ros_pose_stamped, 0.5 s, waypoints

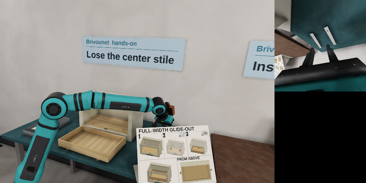R 449 -786 171, 45 -36 -82, 48 87 -12, 40. Base. Camera -608 -729 687, 96 15 -26, 16 -99 4
pose: {position: {x: 0.4493, y: -0.7861, z: 0.1711}, orientation: {x: 0.220, y: 0.928, z: -0.129, w: 0.273}}
gripper: {position: 0.0397}
base: {forward: 0.0000, left: 0.0000, turn_left: 0.000}

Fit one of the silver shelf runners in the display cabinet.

pose: {position: {x: 0.5074, y: -0.7901, z: 0.0926}, orientation: {x: 0.095, y: 0.926, z: -0.039, w: 0.364}}
base: {forward: 0.0000, left: 0.0002, turn_left: 0.000}
